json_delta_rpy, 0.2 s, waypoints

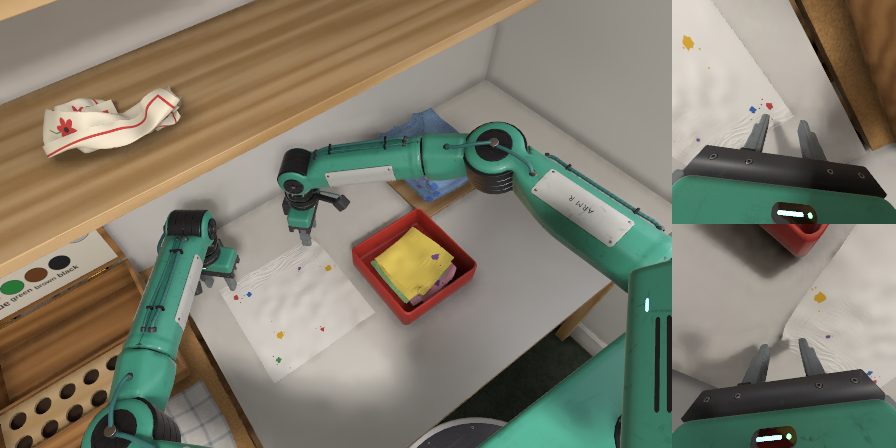R 720 55 45, -1 1 -100, -74 68 2, 43. L 712 284 47, 0 0 -100, 67 74 0, 43. Base. Camera 134 279 938, 52 -26 -81, -53 -84 -7

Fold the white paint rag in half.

{"right": {"position": {"x": -0.3, "y": 1.1, "z": -15.2}, "rotation": {"roll": -0.3, "pitch": -0.5, "yaw": 0.0}}, "left": {"position": {"x": 2.1, "y": -0.2, "z": -15.6}}}
